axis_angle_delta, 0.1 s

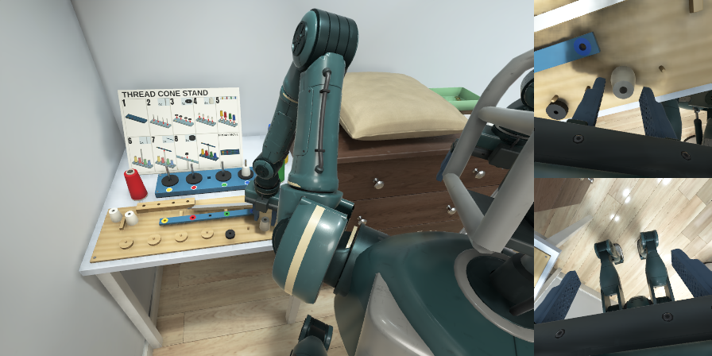R 352 -21 1063, 0 0 -100, 0 -100 0, 110. L 231 401 811, 0 0 -100, 18 -98 0, 42. Base. Camera -216 168 1417, 66 35 -66, 50 -87 4

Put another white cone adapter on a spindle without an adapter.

right position: 0.0 0.0 0.0
left position: 0.0 0.0 -1.5; rotation: 0.92 0.33 0.23 0.2
base: 0.0 0.0 0.0
